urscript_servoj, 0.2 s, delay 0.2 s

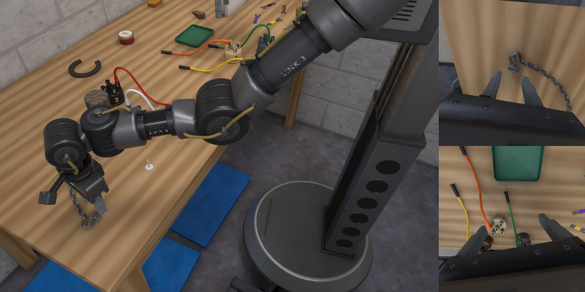R joints 84 51 -110 95 -66 -6 134, 492 -398 167, 0 0 -100, 0 -100 0, 110. L joints 36 10 15 51 19 -88 29, 592 452 53, 0 0 -100, 92 -40 0, 44. Torso joints 901. Base. Camera 193 811 725, 17 -67 -73, -97 -25 0
servoj([1.4704, 0.8871, -1.9156, 1.6626, -1.1547, -0.1008, 2.3362]) # right
rq_move(0) # right
servoj([0.6218, 0.1762, 0.2613, 0.8973, 0.3374, -1.5403, 0.5132]) # left
rq_move(154) # left
set_torso([0.901])
set_base([0.000, 0.000, 0.0000])

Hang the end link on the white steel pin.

servoj([1.4703, 0.8865, -1.9157, 1.6616, -1.1549, -0.1002, 2.3359]) # right
servoj([0.6231, 0.1728, 0.2599, 0.8788, 0.3390, -1.5164, 0.5206]) # left
set_base([0.000, 0.000, -0.0004])
